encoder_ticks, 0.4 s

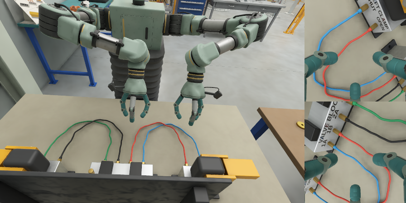R joints 104 8 -107 103 -136 92 75, 540 24 1029, 48 -2 -88, -87 5 -48, 60, tips 0 -38 146, 33 19 147, -33 19 146. L joints 112 49 -118 118 -130 75 52, 541 247 1031, 45 -1 -89, 89 -2 45, 60, tips 0 38 147, 33 -19 146, -33 -19 147. Torso joints 407. Base. Camera 932 69 1484, -72 4 -69, -1 100 7
3235,2141,835,3219,499,3094,2897,60,0,-38,146,33,19,147,-33,19,146,3324,2609,708,3392,565,2905,2636,60,0,38,147,33,-19,146,-33,-19,147,407,0,0,2048

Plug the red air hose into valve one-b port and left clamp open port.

3250,2143,843,3250,507,3114,2911,60,0,-38,147,33,19,147,-33,19,146,3341,2620,711,3422,569,2927,2638,59,0,37,146,33,-19,146,-32,-19,147,407,0,0,2048
